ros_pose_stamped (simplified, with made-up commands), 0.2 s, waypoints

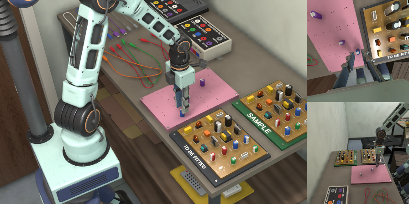R 417 88 54, 0 0 -100, 8 -100 0, 27. Camera -176 -1094 1312, 28 68 -68, 89 -44 -7
pose: {position: {x: 0.4165, y: 0.0881, z: 0.0538}, orientation: {x: -0.999, y: -0.040, z: 0.000, w: 0.000}}
gripper: {position: 0.0270}

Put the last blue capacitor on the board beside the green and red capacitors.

pose: {position: {x: 0.4165, y: 0.0881, z: 0.0331}, orientation: {x: -0.999, y: -0.036, z: -0.001, w: 0.002}}
